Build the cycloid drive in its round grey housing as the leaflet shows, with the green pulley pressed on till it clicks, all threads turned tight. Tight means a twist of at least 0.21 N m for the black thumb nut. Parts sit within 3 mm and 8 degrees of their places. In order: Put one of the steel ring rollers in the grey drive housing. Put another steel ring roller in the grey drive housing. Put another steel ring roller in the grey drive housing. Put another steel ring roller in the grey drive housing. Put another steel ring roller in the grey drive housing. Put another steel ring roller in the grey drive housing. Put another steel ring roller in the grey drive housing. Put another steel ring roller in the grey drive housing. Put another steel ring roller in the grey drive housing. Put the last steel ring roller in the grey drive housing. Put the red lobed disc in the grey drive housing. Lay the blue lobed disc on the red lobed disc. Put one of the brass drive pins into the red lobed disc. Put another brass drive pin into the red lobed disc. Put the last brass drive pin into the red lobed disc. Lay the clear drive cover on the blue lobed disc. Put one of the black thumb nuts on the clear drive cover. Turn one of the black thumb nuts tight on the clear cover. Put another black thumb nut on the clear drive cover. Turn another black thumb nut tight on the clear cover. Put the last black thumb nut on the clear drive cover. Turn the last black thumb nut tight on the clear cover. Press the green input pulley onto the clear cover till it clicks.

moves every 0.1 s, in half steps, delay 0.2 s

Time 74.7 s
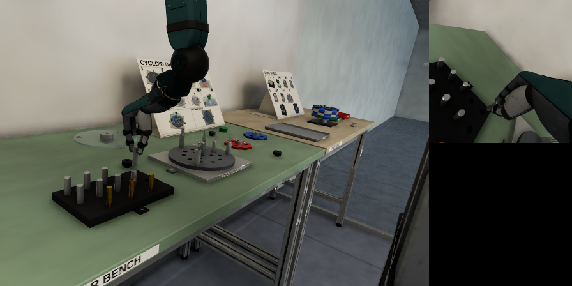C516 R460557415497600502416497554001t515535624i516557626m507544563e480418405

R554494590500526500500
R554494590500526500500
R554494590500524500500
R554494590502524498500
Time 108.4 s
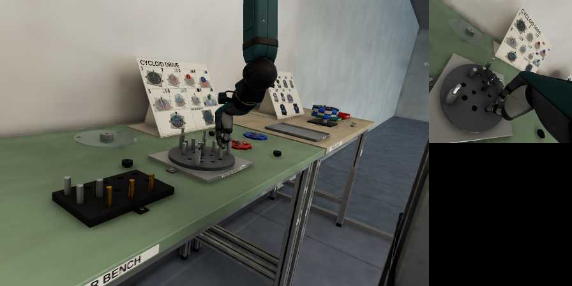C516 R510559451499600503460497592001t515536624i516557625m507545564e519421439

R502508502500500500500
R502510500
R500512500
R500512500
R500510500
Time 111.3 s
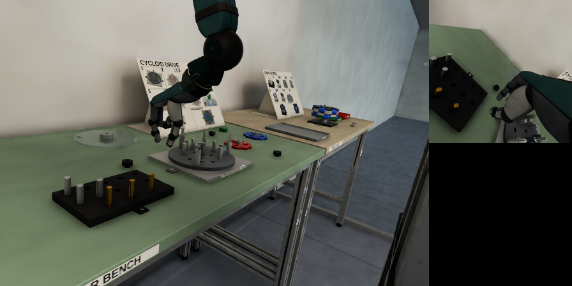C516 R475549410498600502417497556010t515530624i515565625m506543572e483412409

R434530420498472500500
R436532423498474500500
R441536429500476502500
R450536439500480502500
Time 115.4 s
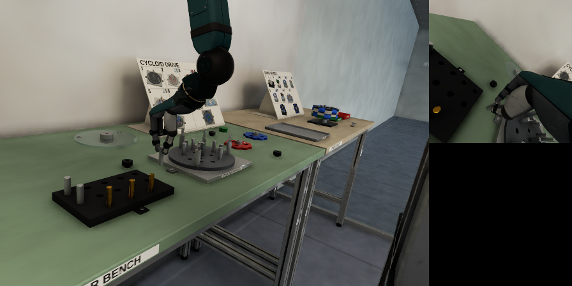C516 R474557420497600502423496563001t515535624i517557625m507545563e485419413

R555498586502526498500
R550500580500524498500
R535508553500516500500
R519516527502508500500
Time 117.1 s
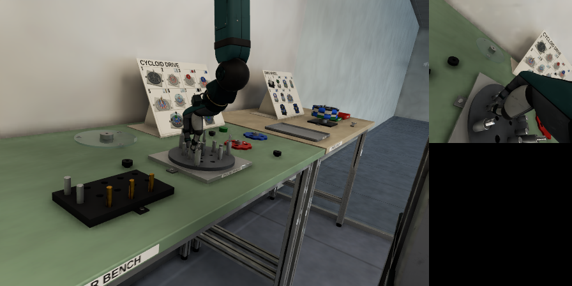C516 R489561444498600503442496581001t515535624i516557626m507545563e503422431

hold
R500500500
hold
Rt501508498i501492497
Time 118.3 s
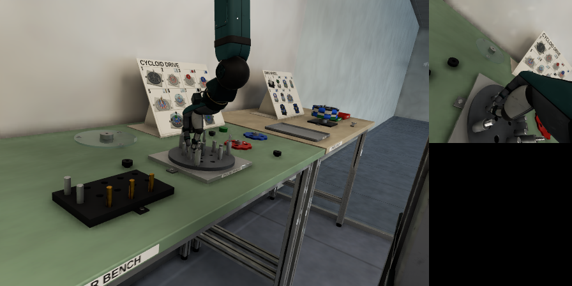C516 R488559444498600503442496581005t515532624i516560626m507545563e503421431

R431500418500472500500
R427504413500468500500
R427504411498468500500m500500502
R425506411498468500500m499500502
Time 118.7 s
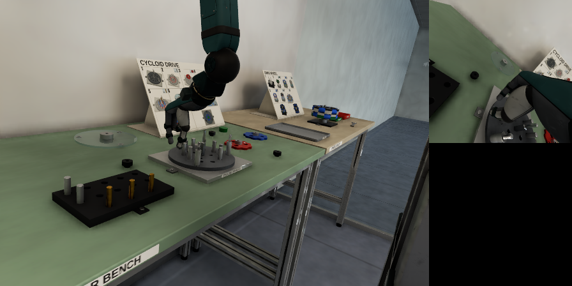C516 R477557430497600503429496570010t515529624i515565626m507543571e494418423

R423506411500468500500m499500502
R424506409500470502500m500500502
R426506409498470502500m500501502
R426504409498470500500
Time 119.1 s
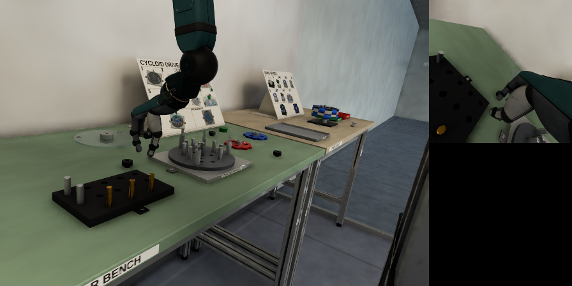C516 R462558412497600502414496551010t515529624i515565626m506543573e481419407

R426504409500472500500
R426506409500472502500
R429508412500474500500
R438512421498478500500
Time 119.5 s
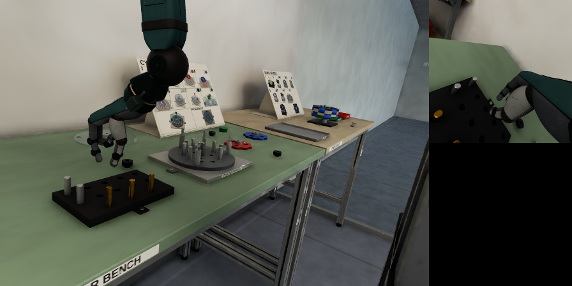C516 R446559393497600502405497531011t515529624i515565626m506544575e473419390

R460522450498488502500
R485528480
R499520496
R500508498500500500500
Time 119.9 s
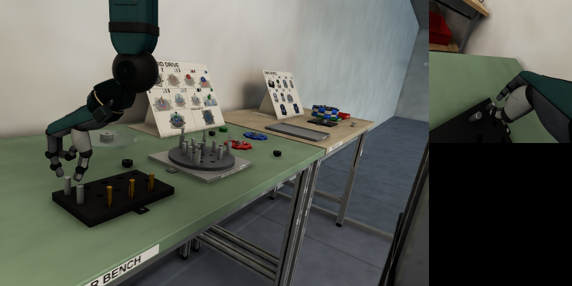C516 R436562380497600501402497519011t515529624i515565626m506544575e469422378

hold
hold
hold
hold
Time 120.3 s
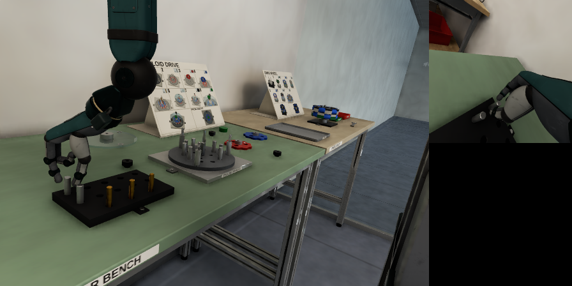C516 R435565379497600501402497518011t515529624i515565626m506544575e469425377

R502500502
Rt500505500i501494500
hold
Rt500505500i501493500
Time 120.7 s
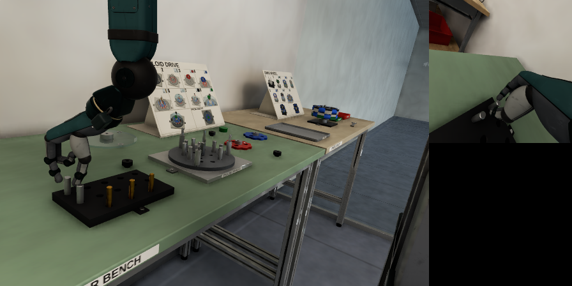C516 R435565380497600501402497519010t515529624i515565626m506544575e469425377

Rt500504500i500494500
Rt500504500i500494500
Rt500502499i500496498
Rt501506498i502493497m500500498
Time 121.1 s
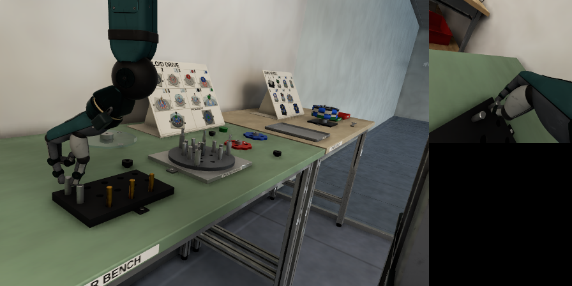C516 R435565380497600501402497519002t515534625i516558626m506544575e469425377

Rt501510497i502490496m500500497
Rt501511496m500500497
Rt501511497i501489497m500500497
Ri501489496m500500497
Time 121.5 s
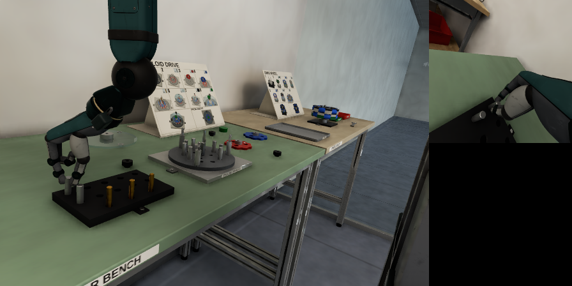C516 R436565380497600501402497519001t515534624i517556626m506544572e469425377

Rm500500497
Rm500500497
R500496500
R500484500m500500497
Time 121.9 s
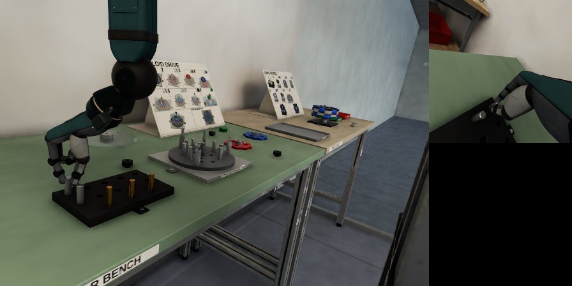C516 R435565380497600501402497519001t515534624i516556626m506544569e469425377

R506472503
R528468518500506500500m500500497
R556470534500512500500
R577480545500516500500m500501497
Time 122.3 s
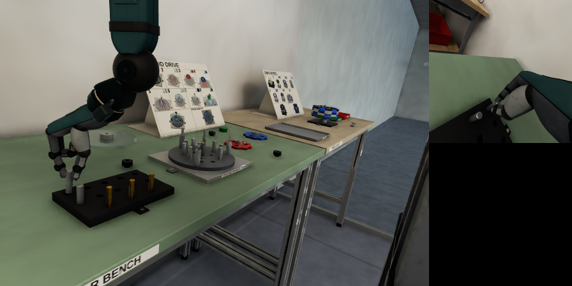C516 R436562380497600501402496519001t515534624i516556625m506544566e469422377

R586492552500518500500
R589498555500522500500
R591500555500524500500
R591500557500526500500
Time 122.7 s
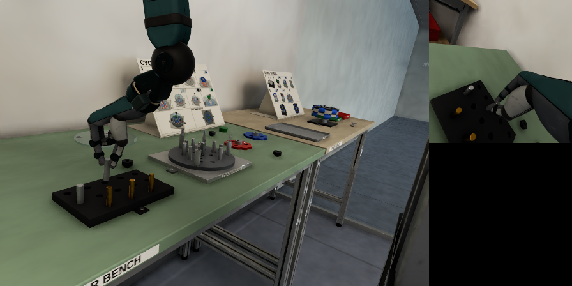C516 R453557390496600501405496531001t515534624i516556625m506545563e471418386

R591498559500526498500
R591498561500528498500
R590498563502530500500
R588498563502532500500
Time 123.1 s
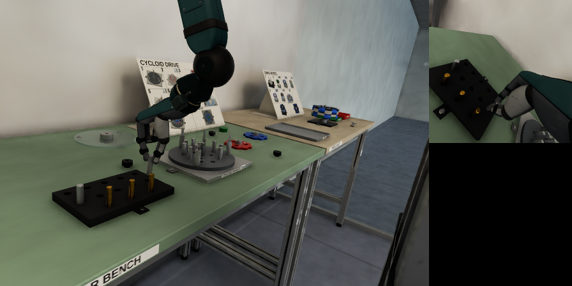C516 R472557402497600501413497549001t515534624i516556625m506545563e477420401

R586498564500534500500
R583500568500536500500
R581500570500536498500
R572498577500534498500
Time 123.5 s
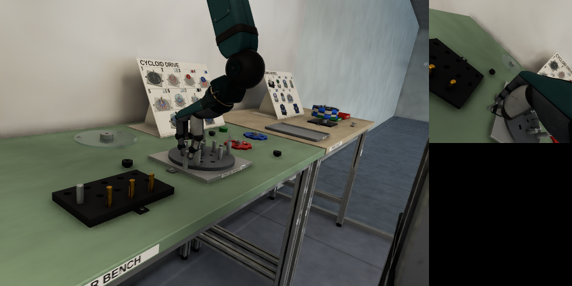C516 R490556415497600502428496569001t515534624i516556625m506545563e489423418

R561498583500532498500
R538498592500526500500
R515500593502518500500
R505510565502510498500
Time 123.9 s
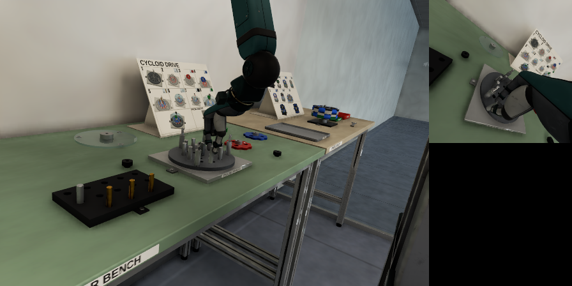C516 R504556432498600502447497585001t515534624i516556625m506545563e505422432

R503516535500504498500
R502512514
hold
hold
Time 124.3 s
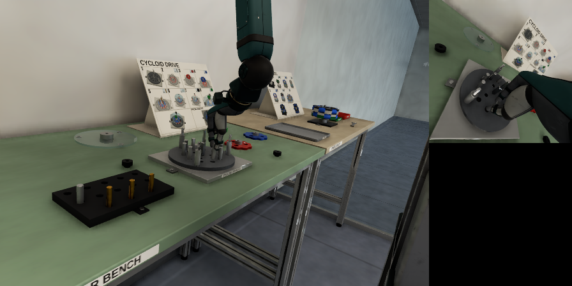C516 R505558443498600503453497588001t515534624i516556625m506545563e513421437

hold
hold
R500506498
R500510498
R500512500
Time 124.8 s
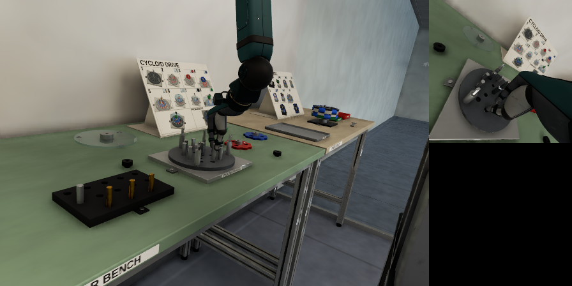C516 R505559444499600503453497588001t515534624i516556625m506545563e513421437

R500512502
R500512502
R500510500
hold
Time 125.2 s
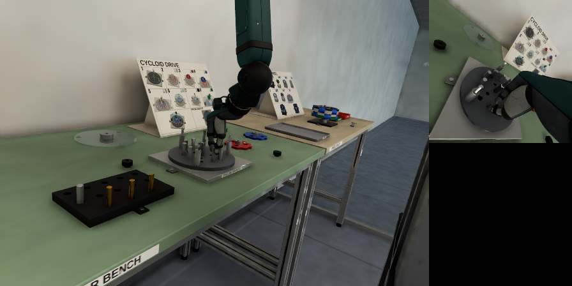C516 R505562444499600503453497588001t515534624i516556625m506545563e513424437

Rt502512496i501491497
hold
hold
Rt501505498i501495498
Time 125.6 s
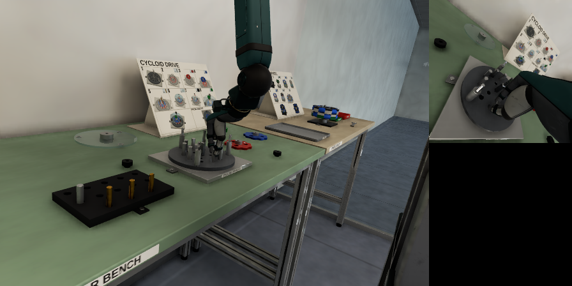C516 R505563444499600503453497588001t515535624i516556626m506545563e513425437

R500498500t500499500i500499500
Rt500497501i500501500
R500494500t500498500
R500482500t500497500i500503499
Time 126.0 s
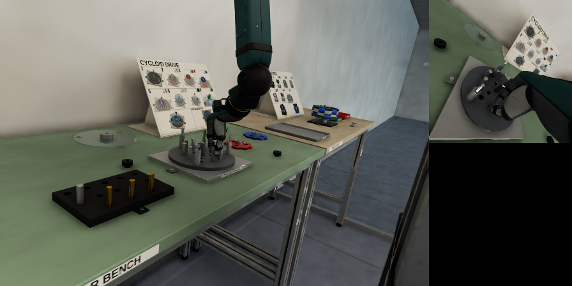C516 R505563444499600503453497588002t515534624i516557626m506545563e513425437

R496468497t500495500i499507500m500500502
R488446484500496500500t500497500
R474432468500488500500m500499507
R455450447500480500500m500497506
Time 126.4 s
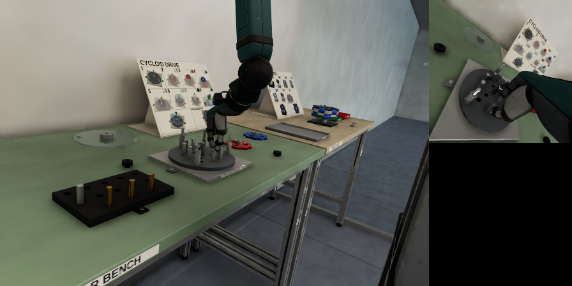C516 R504557443498600503453497588010t515529624i515562626m506545564e513421437

R437476429500472500500m500499507
R430494422500468500500m500500505
R428502419500468500500
R429504417500468502500m500500502
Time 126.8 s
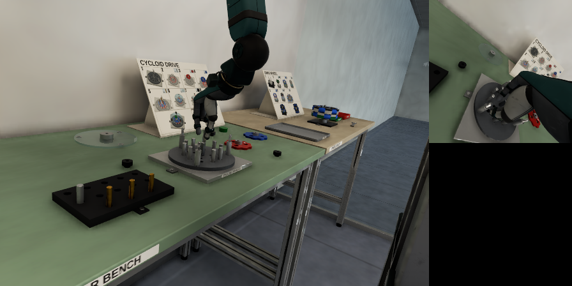C516 R494548431498600503438496579010t515529624i515565626m506543571e503412430

R429506415500466502500
R429510415498466500500
R429512417498468500500
R429514417500468502500
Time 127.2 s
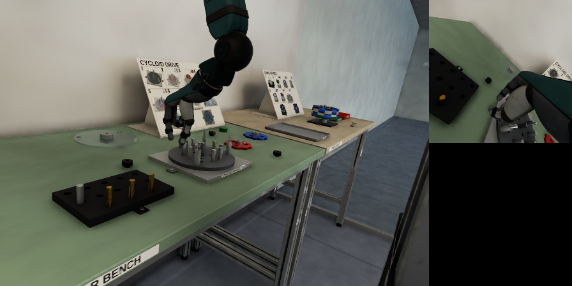C516 R479549414497600503421496561010t515529624i515565626m507543574e488413416

R429516415500468502500
R429518417498470500500
R431520418498470500500
R433524418500472500500
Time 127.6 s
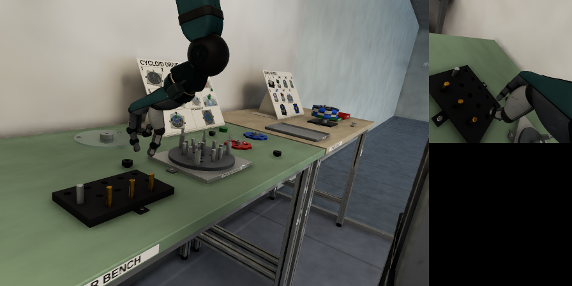C516 R466552399497600502410496543010t515529624i515565626m507543574e476415398

R433526418500474502500
R436528424500476502500
R447530434500480500500
R467530459
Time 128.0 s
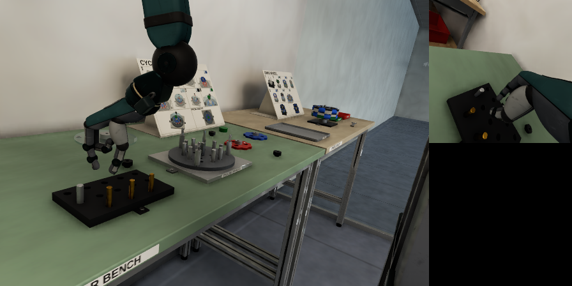C516 R452557382497600501403496523010t515529624i515565626m507543574e470418382

R490530483
R499518496
R500506498500500500500
hold
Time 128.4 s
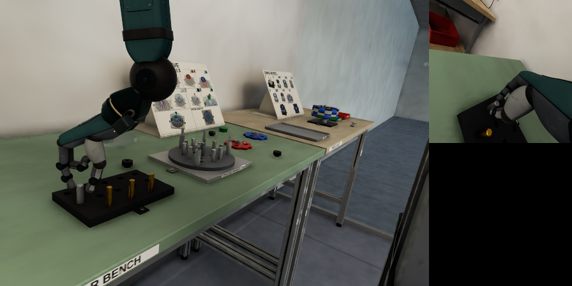C516 R445565373497600501401497514010t515529624i515565626m507543574e468424374

hold
R500500500
hold
hold
Rt500505500i501493500
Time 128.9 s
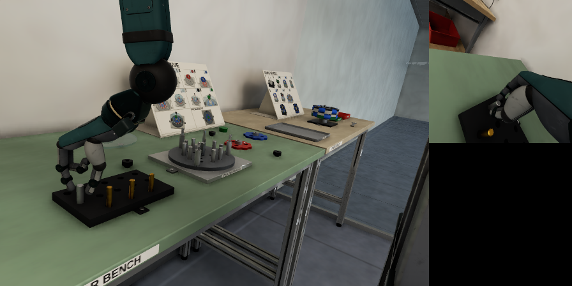C516 R444565373497600501401497514010t515529624i515565626m507543574e468425373

hold
Rt500505500i501492499
Rt500504500i501493499
Rt501500500i500496500
Rt501504499i501496499
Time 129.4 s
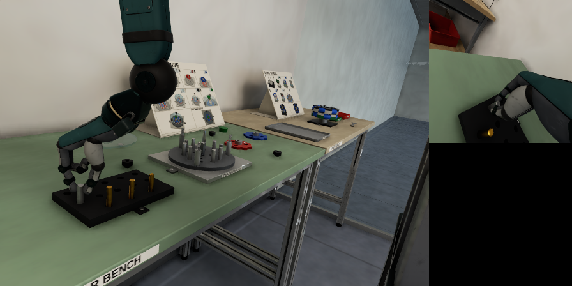C516 R444565373497600501401497514003t515533624i516558626m507543574e468425373

Rt501508497i501492497m500500497
Rt501511497i502490496
Rm500500497
Rt501511497i502489496m500500497
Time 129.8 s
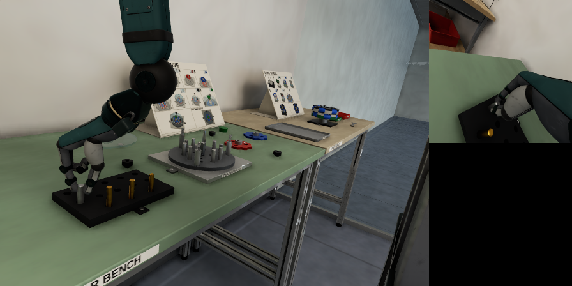C516 R444565373497600501401497514001t515533624i516556626m507543573e468425373

Rm500500497
Rm500500497
hold
R502492500m500500497
